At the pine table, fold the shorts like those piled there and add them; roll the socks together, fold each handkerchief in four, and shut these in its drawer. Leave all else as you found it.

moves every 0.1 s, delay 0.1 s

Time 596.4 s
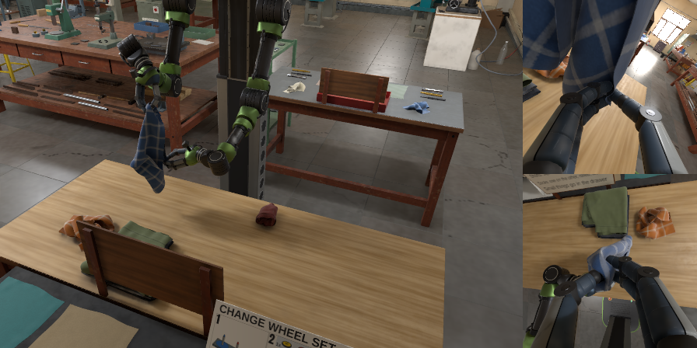C532 R403647592502588452405516526000t500493645i512503647m488503647e402658686 L413705600404528506497469595000t500505646i512495648m488495647e500660652

Lm500523487
Lm500522487
hold
hold
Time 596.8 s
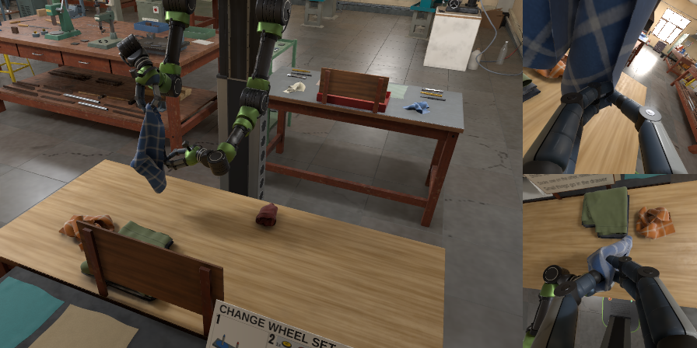C532 R403647592502588452405516526000t500493645i512503647m488503647e402658686 L413705600404528506497469595000t500504646i512496648m488496647e500660652

hold
hold
hold
hold
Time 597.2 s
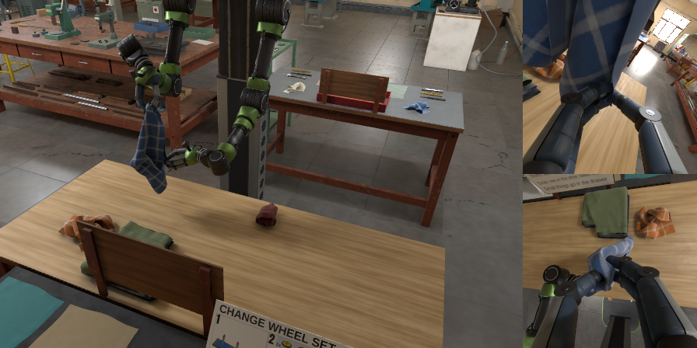C532 R403647592502588452405516526000t500493645i512503647m488503647e402658686 L413705600404528506497469595000t500504646i512496648m488496646e500660652

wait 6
R500500501 L501499500499500499500
R499500501499500500500 L502499499498499498500
R498500501498499500500 L504498497496499497500
R497500502 L505497496494499497500
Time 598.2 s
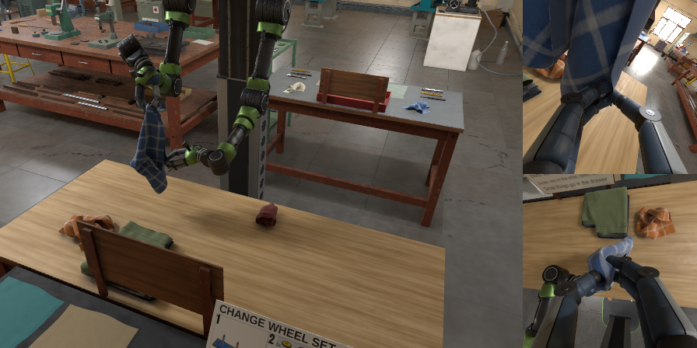C532 R403647592502587452405516526000t500493645i512503647m488503647e402658687 L414705599405530505496471596000t500504645i512496648m488496646e500660653

R496501502497498500500 L506497495492499496500
R495502502497498500500 L507496494490499495500
R494503501496497500500 L509494492488498493500
R494504501496497501500 L510493490486498492500
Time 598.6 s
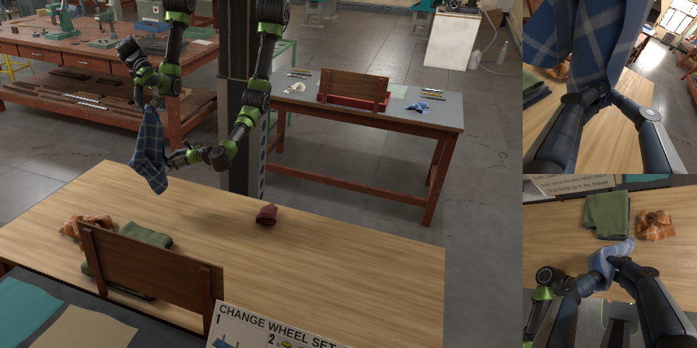C532 R401648592503586449404517523000t500493645i512503647m488503647e401659688 L416705597406535501494481598000t500503645i512496648m488496646e502662655

R494506501495497501500 L511491489485497491500t500472481
R493508501495497501500 L512489488484497491500
R493509501495497500500 L513488489484497491500
R492511501495497500500 L513486487483497491500
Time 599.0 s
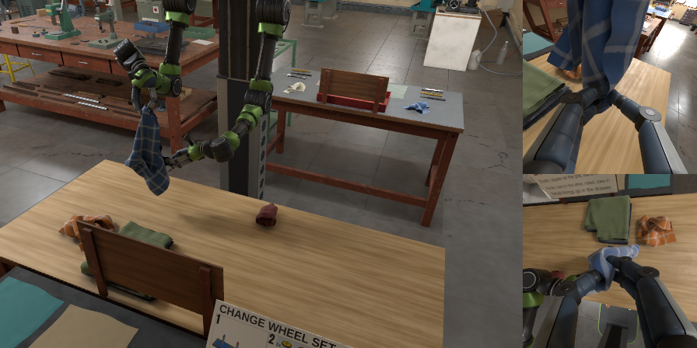C532 R399650592504583444403517518000t500493645i512503647m488503647e401660692 L420702592411544490489500599000t500503645i512497647m488498646e504664660

R492513500495497500500 L513487487483497490500m500520489
R492513500495496501500 L514487487484498490500
R493514500495496501500 L515486487484498490500t500475483
R495515500495497501500 L518484485484497490500
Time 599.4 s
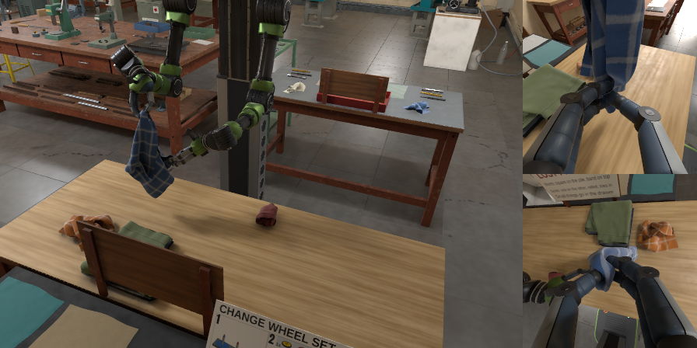C532 R397655591506580440402518513000t500493645i512503647m488503647e401662695 L424698587416550478488521597000t500500643i512495648m488498646e506665663

R497515500495497500500 L520482484483497490500i500527484
R498514500495497500500 L522480484483497490500
R500515501496497501500 L522477485483497491500
R502515501497498501500 L522476485483497491500
